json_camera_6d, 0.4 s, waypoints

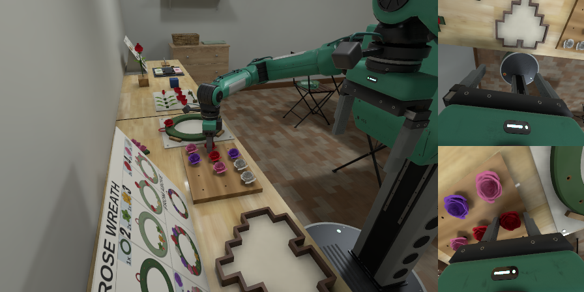R -35 -1 943, -1 86 51, 5 -51 86, 54. L 235 -4 391, -1 86 51, -22 -50 84, 110. Camera 520, 1 -86 -51
{"right": {"position": [-0.035, -0.001, 0.943], "rotation": [-0.999, -0.038, 0.037, 0.051, -0.506, 0.861], "gripper": 0.054}, "left": {"position": [0.235, -0.004, 0.391], "rotation": [-0.975, 0.107, -0.193, -0.221, -0.497, 0.839], "gripper": 0.110}}

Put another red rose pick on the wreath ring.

{"right": {"position": [-0.034, -0.001, 0.943], "rotation": [-0.999, -0.038, 0.036, 0.051, -0.505, 0.861], "gripper": 0.035}, "left": {"position": [0.236, -0.004, 0.392], "rotation": [-0.975, 0.107, -0.193, -0.220, -0.497, 0.839], "gripper": 0.110}}
